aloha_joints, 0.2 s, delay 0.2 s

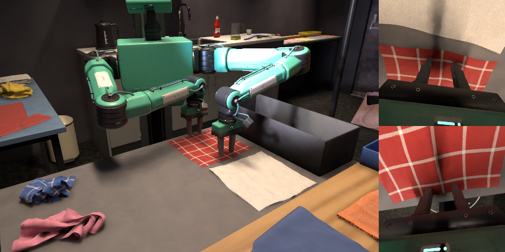R joints 80 -5 -93 117 81 -93 101, 283 130 26, -1 -1 -100, 35 -94 0, 40. L joints 98 49 -109 121 88 -76 92, 480 204 24, 0 0 -100, 35 -94 0, 40. Torso joints 452. Base. Camera 1364 -139 534, -90 20 -40, 23 97 -2
[1.704, 0.850, -1.897, 2.114, 1.527, -1.331, 1.611, 0.37, 1.390, -0.088, -1.619, 2.037, 1.407, -1.621, 1.765, 0.37, 0.452, 0.000, 0.000, 0.000]

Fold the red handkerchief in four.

[1.682, 0.845, -1.905, 2.105, 1.505, -1.317, 1.612, 0.37, 1.375, -0.086, -1.640, 2.032, 1.384, -1.608, 1.761, 0.37, 0.452, 0.000, 0.000, 0.000]
